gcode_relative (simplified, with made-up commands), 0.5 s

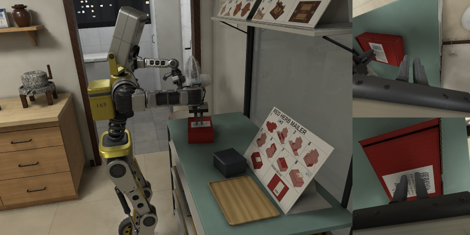R 454 58 90, 3 -1 -100, -97 26 -3, 17. L 418 325 191, 14 -39 -91, 50 82 -27, 10. Base. Camera 51 -1357 754, 17 90 -39, 98 -21 -6

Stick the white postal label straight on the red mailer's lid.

T1 G91 G1 X-34.7 Y-39.7 Z75.2 A-0.2 B0.1 C0.0 S80.2
T2 G91 G1 X-0.2 Y0.1 Z0.1 A0.0 B0.0 C0.0 S79.8
